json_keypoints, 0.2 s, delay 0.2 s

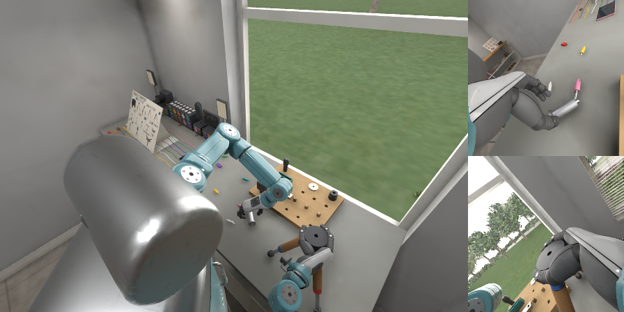R 421 228 233, 8 99 -9, 100 -9 -3, 35, tips 16 21 123, 24 74 124, 7 68 124. L 237 407 64, -1 15 -99, 99 10 0, 46, tips 15 -17 124, 24 -77 126, 7 -78 125. Base. Camera 215 -142 863, -4 76 -65, 100 0 -6
{"right": {"points": [411.1, 109.1, 243.1, 393.9, 230.6, 233.3, 448.5, 225.9, 231.9], "thumb": [15.7, 21.2, 123.0], "index": [23.9, 74.3, 124.3], "middle": [6.8, 67.7, 124.1]}, "left": {"points": [238.1, 390.0, 182.9, 269.5, 410.9, 64.3, 203.8, 404.1, 64.1], "thumb": [14.6, -16.5, 124.0], "index": [23.8, -77.4, 125.6], "middle": [6.6, -77.6, 125.0]}, "base": [0.0, 0.0, 0.000]}

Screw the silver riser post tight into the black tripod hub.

{"right": {"points": [411.2, 109.2, 243.0, 401.2, 230.0, 232.7, 441.3, 226.5, 231.9], "thumb": [15.6, 41.0, 119.1], "index": [22.8, 62.3, 122.7], "middle": [6.2, 57.8, 120.2]}, "left": {"points": [238.4, 391.4, 177.7, 269.3, 411.5, 58.9, 204.0, 405.3, 58.9], "thumb": [14.6, -16.6, 124.0], "index": [24.2, -77.2, 124.8], "middle": [6.6, -77.7, 124.9]}, "base": [-0.2, 0.2, 0.000]}
